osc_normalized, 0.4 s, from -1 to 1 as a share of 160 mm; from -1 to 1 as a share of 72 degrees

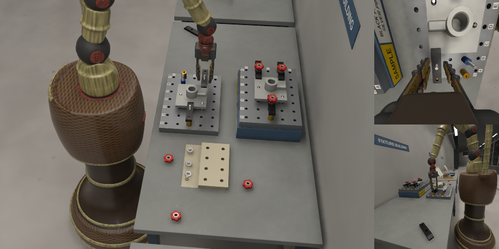R 455 220 91, 0 0 -100, -100 1 0, 39. Base. Camera 494 -1280 1427, -5 67 -74, 100 8 0

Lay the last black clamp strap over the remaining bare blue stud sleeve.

[-0.019, 0.061, 0.215, -0.001, 0.001, 0.014, 0.37, 0.000, 0.000, 0.000]
